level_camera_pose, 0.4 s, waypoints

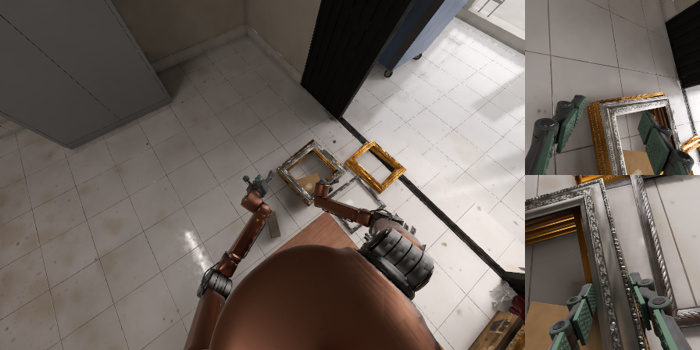R 463 1163 384, 46 81 37, 64 -1 -77, 44. L 20 947 368, 25 64 72, 85 -50 15, 70. Camera 1273, 1 93 37, 100 -1 0
R616791346546581537564499423044 L505737342525564572585450515070

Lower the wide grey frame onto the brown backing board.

R616791346545581537564500423061
